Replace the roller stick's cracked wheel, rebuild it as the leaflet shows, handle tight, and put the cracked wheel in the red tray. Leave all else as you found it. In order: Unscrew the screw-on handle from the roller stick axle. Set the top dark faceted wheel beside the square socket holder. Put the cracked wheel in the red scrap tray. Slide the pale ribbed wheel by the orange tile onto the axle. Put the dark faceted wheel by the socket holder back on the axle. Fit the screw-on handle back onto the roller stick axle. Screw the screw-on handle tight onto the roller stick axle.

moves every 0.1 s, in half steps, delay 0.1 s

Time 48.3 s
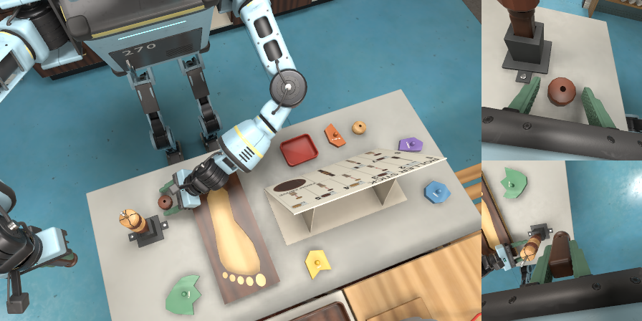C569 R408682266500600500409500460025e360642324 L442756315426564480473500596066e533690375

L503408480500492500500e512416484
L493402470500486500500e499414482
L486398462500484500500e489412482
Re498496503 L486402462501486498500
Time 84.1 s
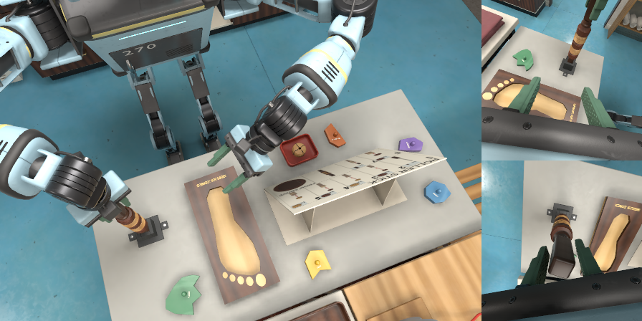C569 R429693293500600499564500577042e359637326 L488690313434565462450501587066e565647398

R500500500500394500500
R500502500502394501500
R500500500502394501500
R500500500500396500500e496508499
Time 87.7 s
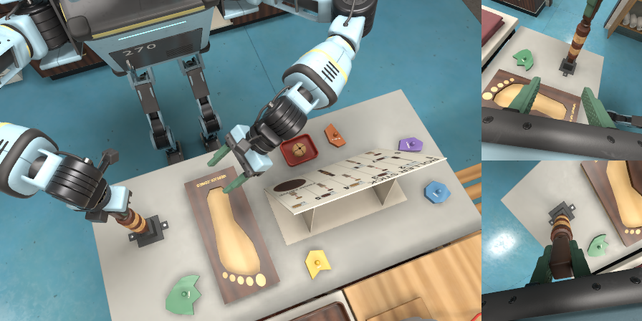C569 R429693293500600500599500485025e360633327 L488690313434565462450501587066e565648398

R498500499499606502500
R498500499499606502500e507478508
R498500499499606502500
R500500500499606502500
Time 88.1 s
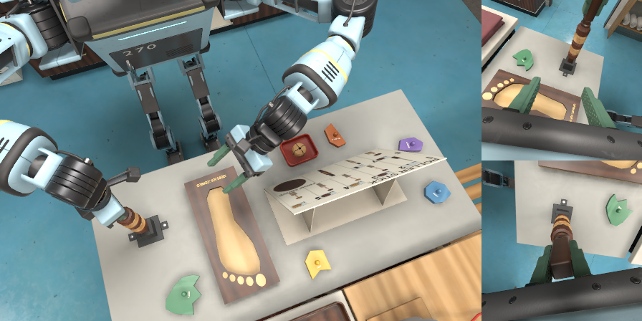C569 R429693293500600500560499420025e361630328 L488690313434565462450501587066e565648398

R500500500499598502500
R500500500499562502500
hold
R498500499
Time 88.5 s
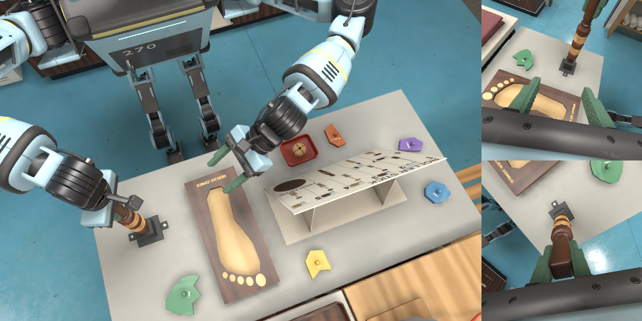C569 R429693293500600499499499400025e362627329 L488690313434565462450501587066e565648398

hold
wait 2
R500500500500500503517
hold
hold
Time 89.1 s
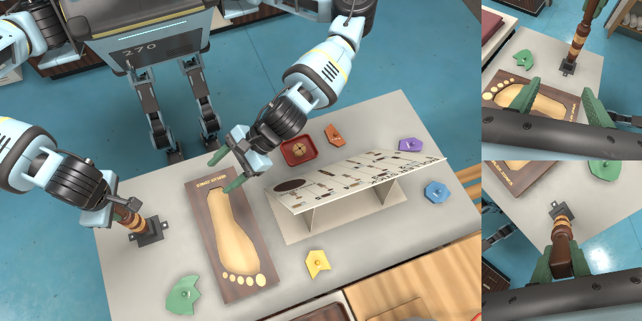C569 R429693293500600500497500400026e362627329 L488690313434565462450501587066e565647398

hold
R500500500500476500500
R500500500500436500500
R500500500500406500500e495510496
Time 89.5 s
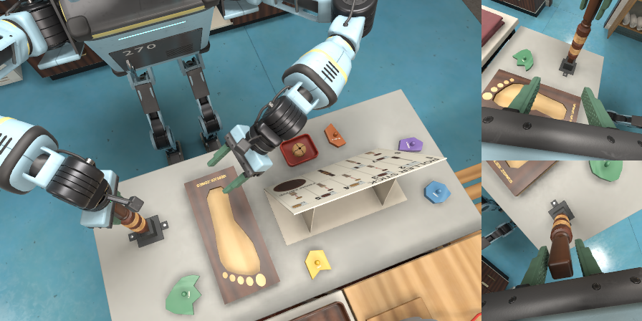C569 R429693293499600500504500400042e362627329 L488690313434565462450501587066e565647398

R500502500501396498500
R500500500501394498500
R498500499500394500500
R500500500500394500500
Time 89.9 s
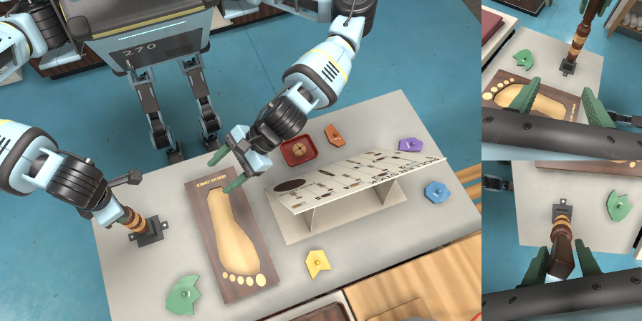C569 R429693293500600500570500428042e361630328 L488690313434565462450501587066e565648398

R500500500500396500500e495512496
R500500500500394500500
R500500500500394500500
R500502500500394500500
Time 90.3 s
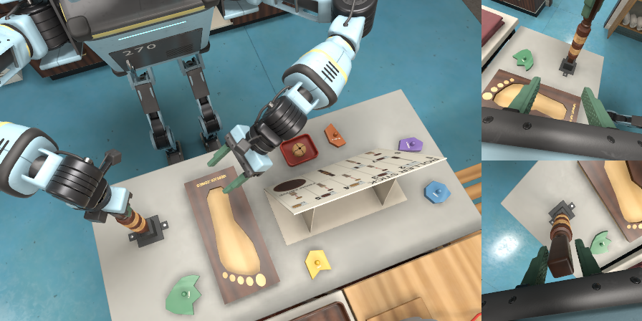C569 R429693293500600499600500499042e360634327 L488690313434565462450501587066e565647398

R500500500500394500500e498512496
R500500500500394500500
R500500500500394500500
R500500500501394498500e500508497
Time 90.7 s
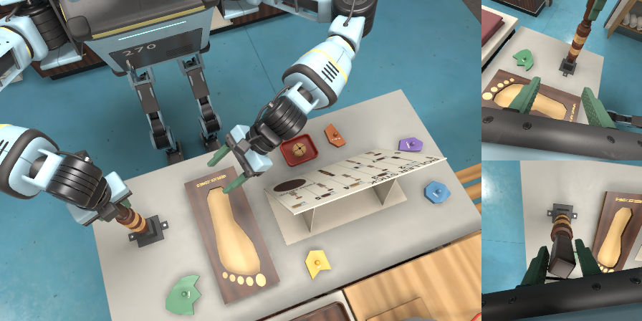C569 R429693293500600499571501570042e359637326 L488690313434565462450501587066e565647398

R500500500502394501500
R500500500500396500500
R500500500500394500500
R500500500500396500500
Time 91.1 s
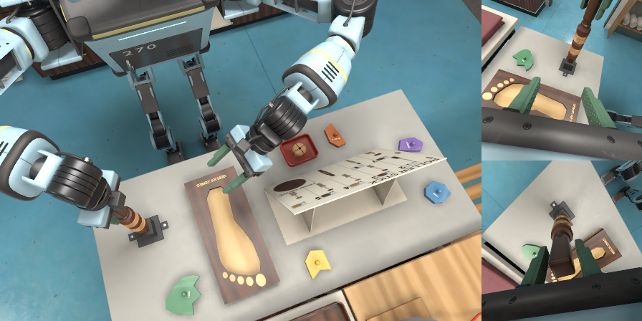C569 R429693293500600499501501600042e359640325 L488690313434565462450501587066e565648398

R500500500502396501500e498508499
R500500500502394501500
R500500500500394500500
R500502500501394498500e500510497
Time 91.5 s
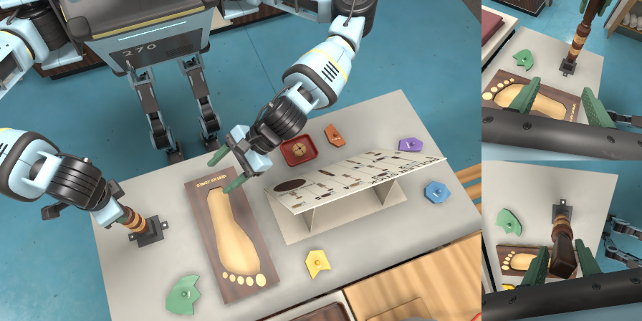C569 R429693293500600500430500572042e359642325 L488690313434565462450501587066e565648398

R500500500500394500500
R500500500500418500500
R500500500500460500500
hold
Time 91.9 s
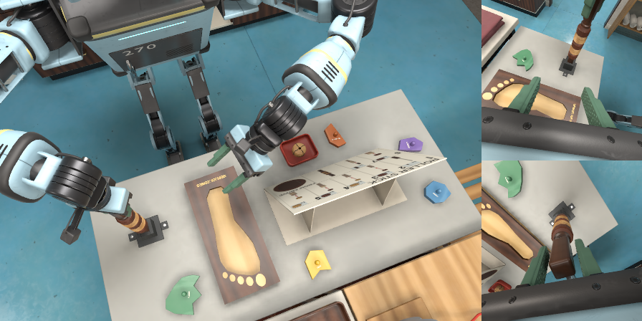C569 R429693293500600500400500508042e358644324 L488690313434565462450501587066e565648398

hold
R500500500500500500473
hold
hold
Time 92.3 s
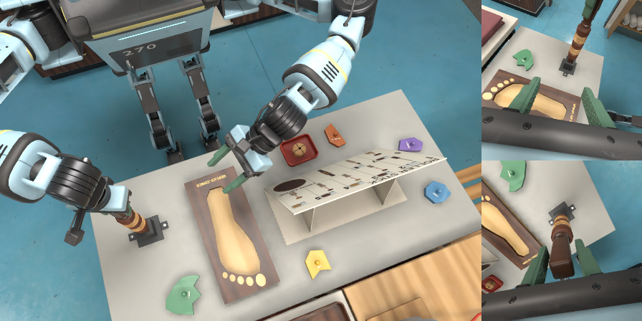C569 R429693293500600500400500502040e358644324 L488690313434565462450501587066e565648398

hold
hold
hold
R502500501500524500500
R502500501500566500500e504490501
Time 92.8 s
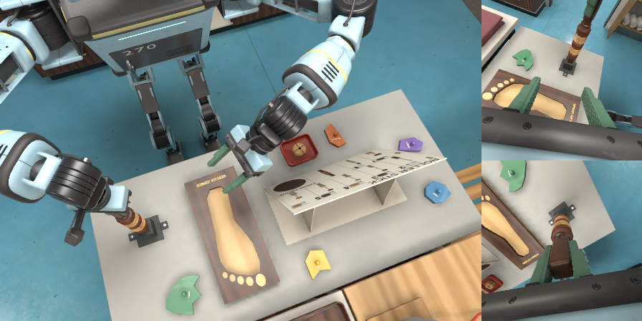C569 R429693293500600500400500502025e358644324 L488690313434565462450501587066e565648398

R500500500500596500500
R500500500500604500500
R500500500500604500500e499486504
R500500500500606500500
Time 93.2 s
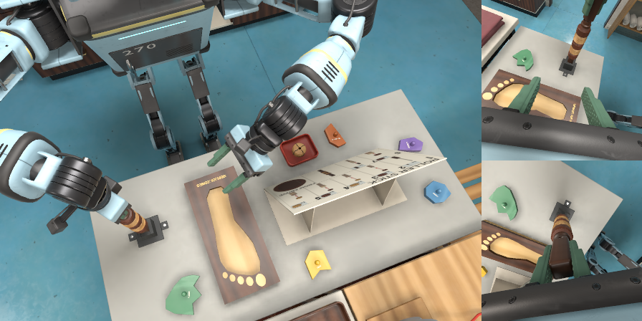C569 R429693293500600499419500559025e359643324 L488690313434565462450501587066e565647398

R500500500500606500500
R501500498500606500500
R501500498498606499500
R500502500498606499500e498482506
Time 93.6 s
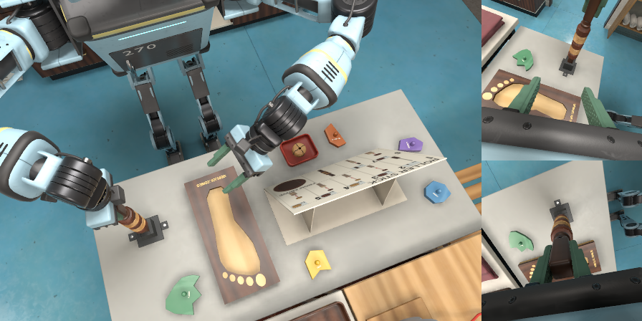C569 R429693293500600500485500599025e359640325 L488690313434565462450501587066e565648398

R500502500498606499500
R501502498498606499500
R501500498498606499500
R501502498498604499500
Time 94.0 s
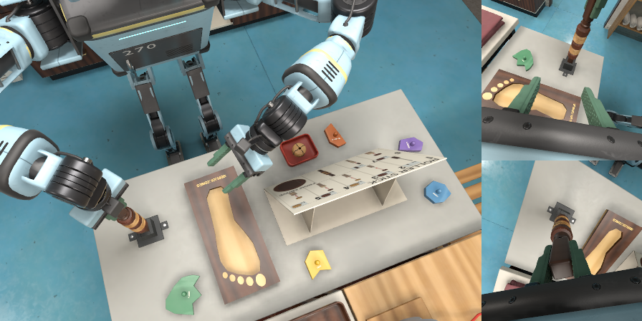C569 R429693294500600500559500580025e359637326 L488690313434564462450501587066e565648398

R501502498497606500500e504484505
R501502498497606500500
R500502497497606500500
R500502497497606500500
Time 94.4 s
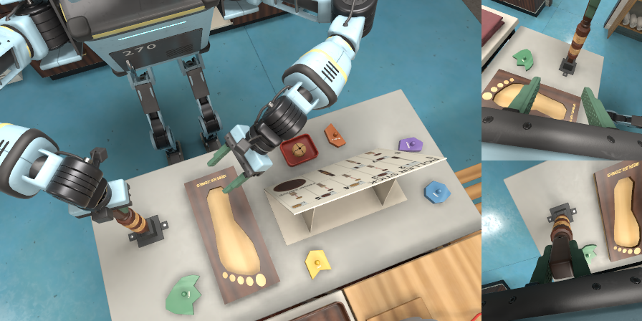C569 R429693294500600500599500515025e360635327 L488690313434565462450501587066e565648398

R500502497499606502500e505480506
R498502499499606502500
R498502499499606502500
R498502499499606502500
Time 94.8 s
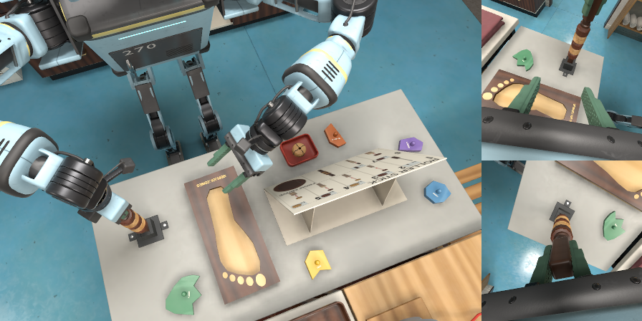C569 R429693293500600500581500441025e361631328 L488689313434564462450501587066e565647398

R500502500499606502500e508478509
R500502500499606502500
R500502500499582502517
R498502499499542502500
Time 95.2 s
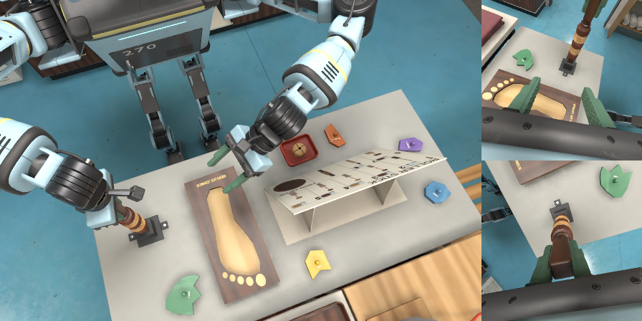C569 R430693293500600500516500401025e362628329 L488690313434565462450500587066e565648398

hold
R500498500
R502498501500476500500
R500498500500434500500
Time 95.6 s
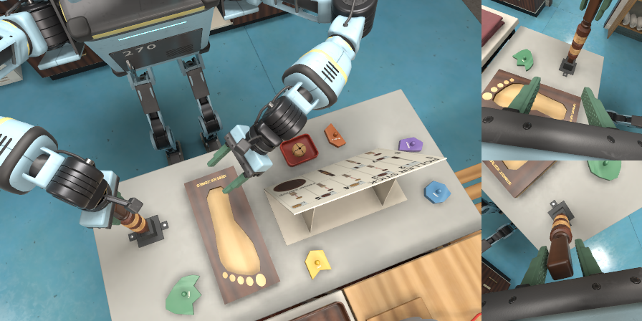C569 R429693293500600499497499400042e362627329 L488690313434565462450501587066e565648398

R498500499502404501500
R500502500502396501500
R500502500500394500500e495516494
R500500500501394498500
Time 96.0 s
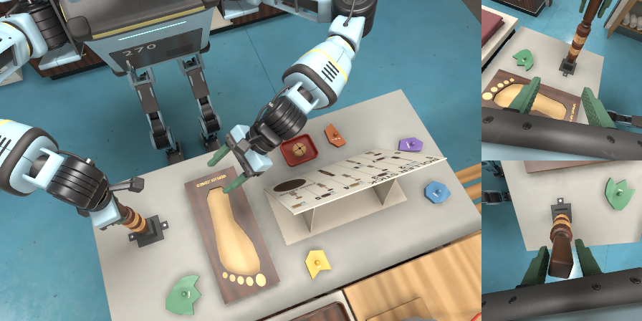C569 R429693293499600500554500416042e361630328 L488690313434565462450501587066e565648398

R500498500501394498500
R500502500500394500500e495512496
R500500500500394500500
R502500501500396500500
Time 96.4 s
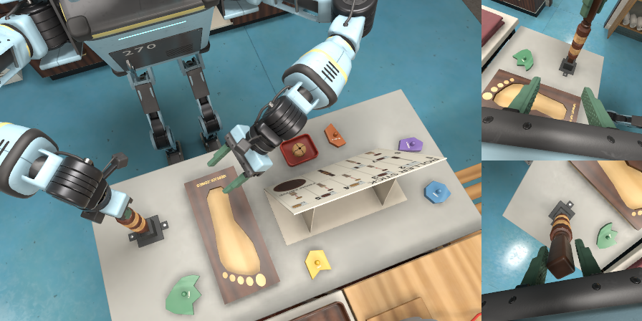C569 R429693293500600499598500480042e360633327 L488690313434565462450501587066e565647398

R500502500500396500500
R500500500500394500500e497510498
R500500500500394500500
R500498500500396500500
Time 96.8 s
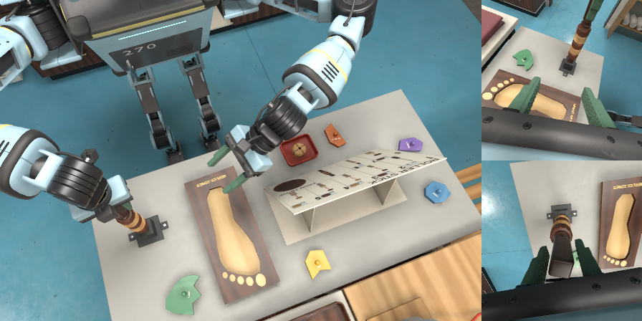C569 R429694293500600499584500555042e359636326 L488690313434565462450501587066e565648398

R500500500500394500500
R500502500502394501500e500510497
R500500500502396501500
R500500500501394498500
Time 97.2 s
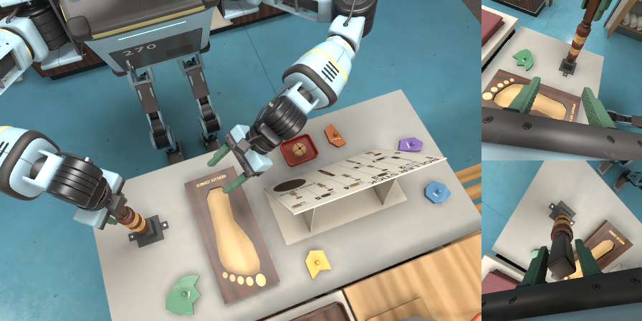C569 R429693293500600499521501598042e359639325 L488690313434565462450501587066e565648398

R500500500501394498500
R500500500500394500500e501504498
R500500500500394500500
R500500500500394500500
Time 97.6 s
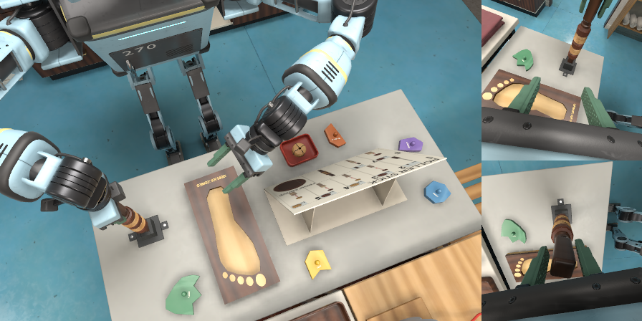C569 R429693293500600500445501584042e359642325 L488690313434565462450501587066e565648398

R500502500502394501500
R500500500500396500500
R500500500500418500500
R500500500500460500500e503498500
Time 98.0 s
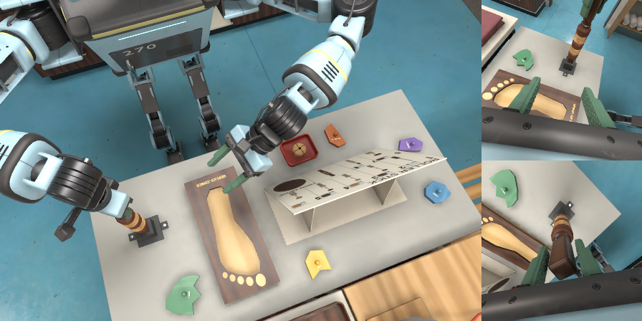C569 R429693293500600500402500521042e359644324 L488690313434565462450501587066e565648398

hold
hold
R500500500500500500473
hold
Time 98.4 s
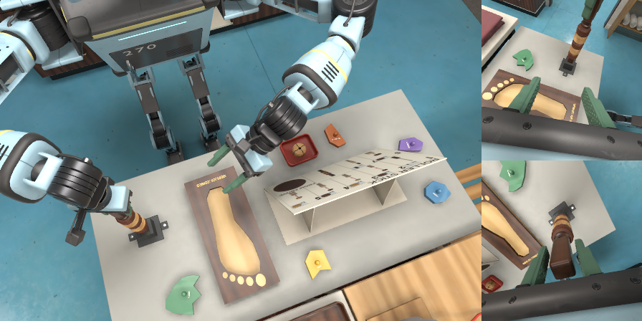C569 R429693293500600500400500503042e359644324 L488690313434565462450501587066e565648398

hold
R500500500
hold
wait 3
R500500500500544500500
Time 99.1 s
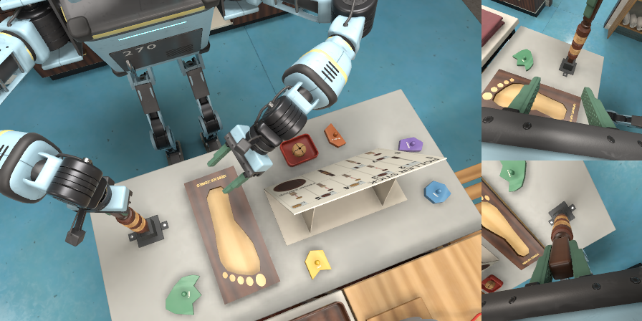C569 R429693293500600500400500503025e359644324 L488690313434565462450501587066e565648398

R500500500500588500500
R500500500500604500500e500488503
R500500500500604500500
R500500500500606500500
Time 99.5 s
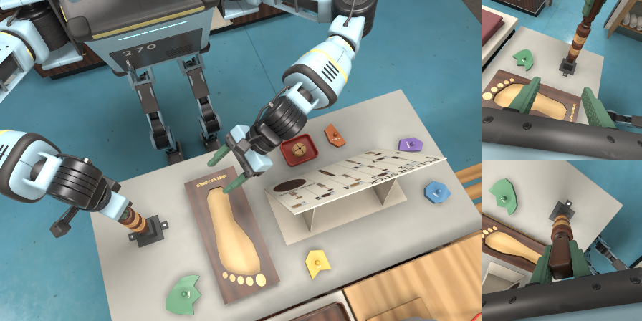C569 R429693293500600500414500551025e359643324 L488690313434565462450501587066e565648398

R500500500500606500500
R500500500500606500500e499486504
R500500500500606500500
R500500500500606500500
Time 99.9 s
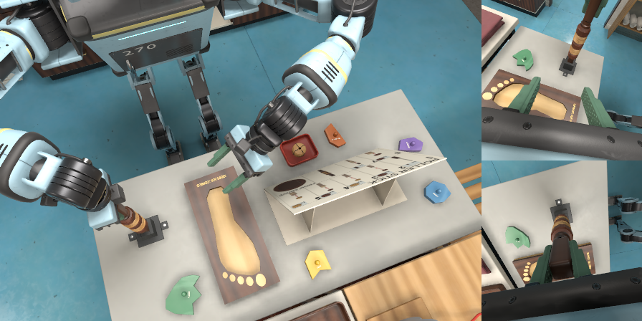C569 R429693293500600500475500597025e359641325 L488690313434565462450500587066e565648398

R500500500500606500500
R501500498500606500500e501482506
R501500498499606502500
R500500500499606502500
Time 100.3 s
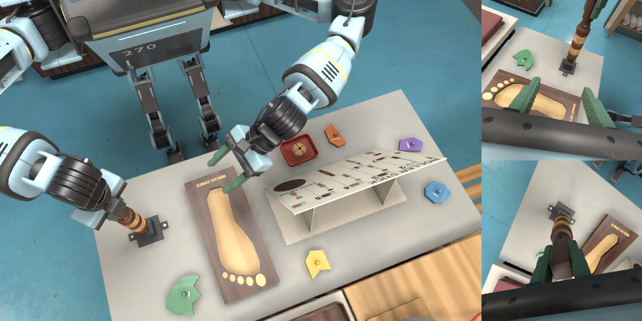C569 R429693293500600500551500586025e359638326 L488690313434565462450501587066e565647398

R500500500497606500500
R500500500498606499500
R500500500500606500500e504484505
R501500498499604502500
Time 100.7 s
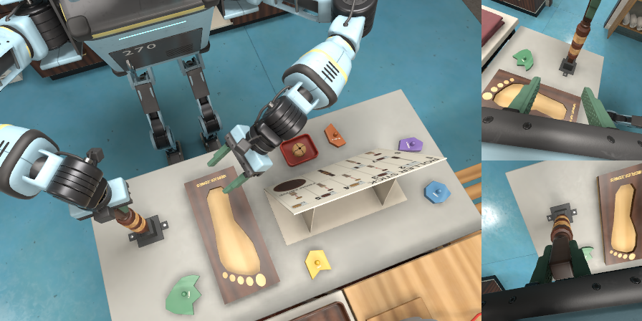C569 R429693293500600500597500524025e359636326 L488690313434565462450501587066e565647398

R501500498499606502500
R498500499499606502500
R498500499497606500500e504478508
R500500500497606500500
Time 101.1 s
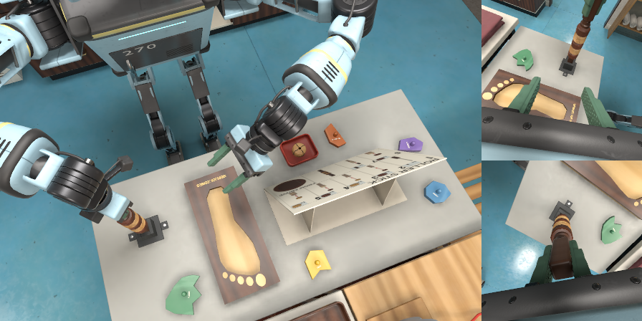C569 R429694293500600500586500449025e360633327 L488690313434565462450501587066e565648398

R500500500499606502500
R498500499499606502500
R498500499499598502517
R498500499499562502500
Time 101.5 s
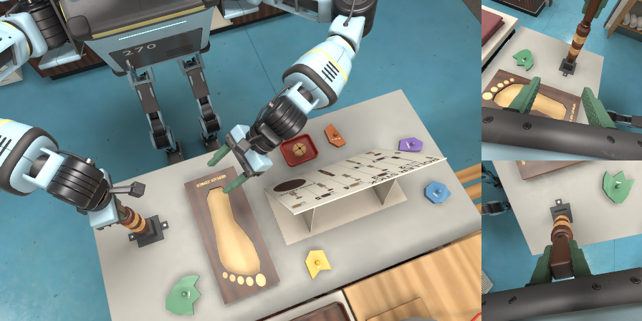C569 R429694293500600500525500403025e361629329 L488690313434564462450501587066e565647398

R500502500500524500500
R500500500500504500500e503494502
R500500500500492500500e503494502
R500500500500456500500
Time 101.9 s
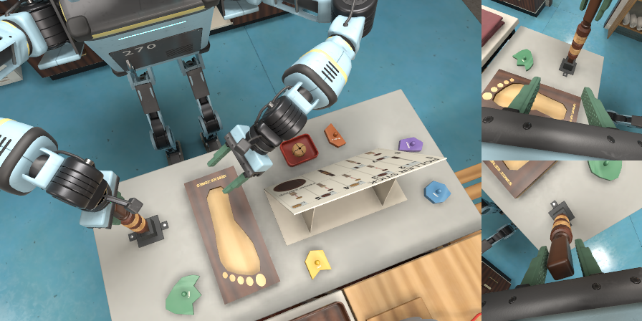C569 R429694293500600500497500400042e362627329 L488690313434565462450500587066e565648398

R500500500500416500500
R500500500500398500500
R500500500500394500500
R500500500500394500500
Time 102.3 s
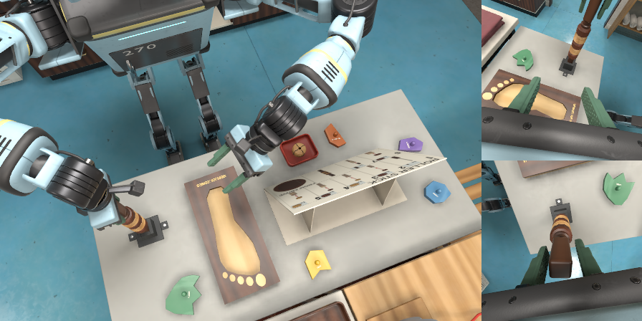C569 R429694293500600499546499411042e361630328 L488690313434565462450501587066e565648398

R500500500500396500500e496514495
R500500500500394500500
R500500500500394500500
R500500500500394500500e498512496
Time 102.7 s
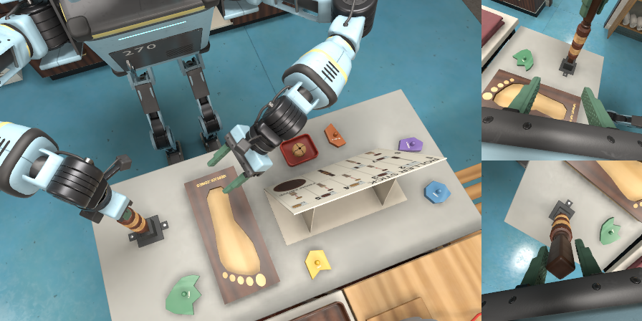C569 R429694293500600499595500470042e360633327 L488690313434565462450501587066e565647398

R500500500500396500500
R502500501500396500500
R500500500500394500500
R500502500502394501500e501512496
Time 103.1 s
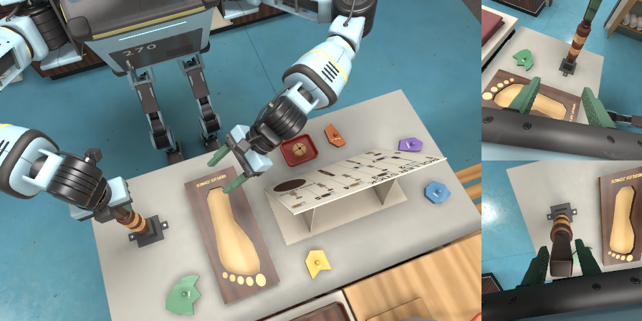C569 R429693293500600499589500546042e359637326 L488690313434565462450501587066e565648398

R500500500502394501500
R500500500500396500500
R498500499501396498500e497510498
R500500500501394498500
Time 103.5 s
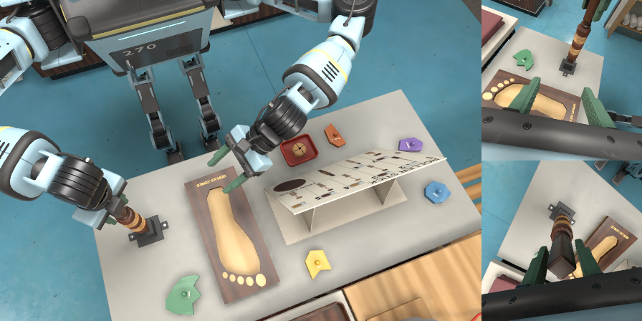C569 R429694293500600499530501595042e359640325 L488690313434564462450501587066e565648398

R500500500500394500500
R500502500500394500500e502508497
R500500500500394500500
R502500501500396500500
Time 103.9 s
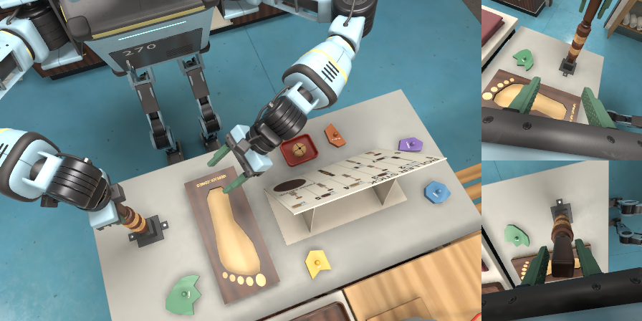C569 R429694293501600500454501589042e358642325 L488690313434565462450500587066e565648398

R500500500500394500500
R500500500502394501500e501506498
R500500500502402501500
R500500500500438500500
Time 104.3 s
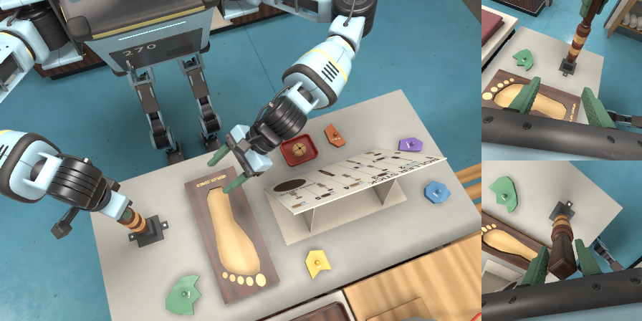C569 R429694293500600500405500530042e358644324 L488690313434565462450501587066e565647398

R500502500500476500500
hold
R500500500500502500473
R500500500500502500500
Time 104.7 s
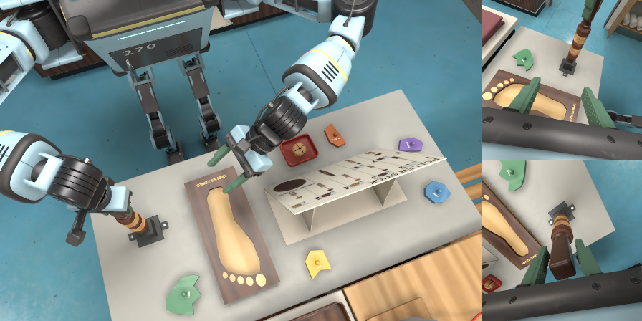C569 R429694293500600500400500502042e359645324 L488690313434565462450501587066e565647398

hold
hold
R500500500500508500500
R500500500500544500500
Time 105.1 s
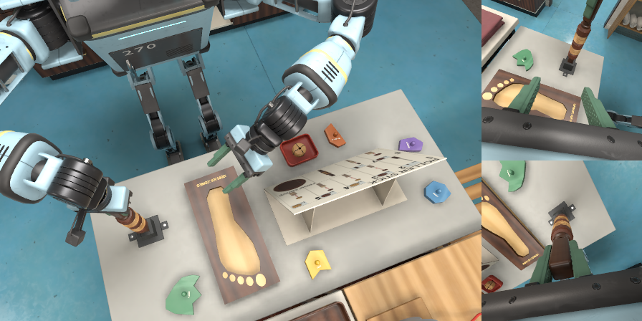C569 R429694293500600500400500503025e359645324 L488690313434565462450501587066e565647398

R500500500500582500500
R500500500500600500500e503486502
R500500500500606500500
R500500500500606500500
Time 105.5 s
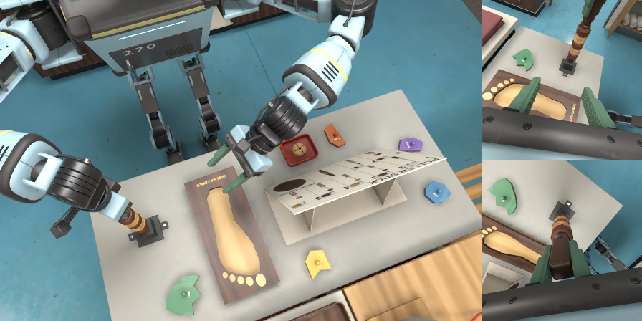C569 R429694293500600500414500551025e359643324 L488690313434565462450501587066e565647398

R500500500500606500500
R500500500500606500500e503486502
R502500501497606500500
R502500501497606500500
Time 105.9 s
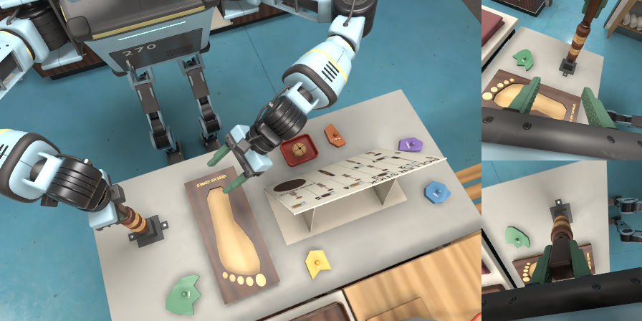C569 R429694293500600500475500597025e359641325 L488690313434565462450501587066e565647398

R501500498498606499500
R500500497500606500500e502486504
R501500498500606500500
R500500500497606500500
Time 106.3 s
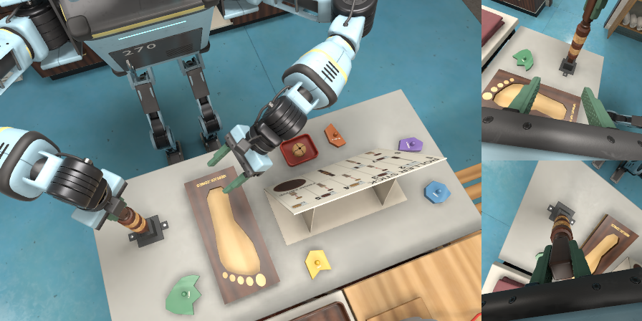C569 R429694293500600500551500586025e359639325 L488690313434565462450501587066e565647398

R500500500497606500500
R498500499497606500500e504482505
R500500497499606502500
R500500497499606502500
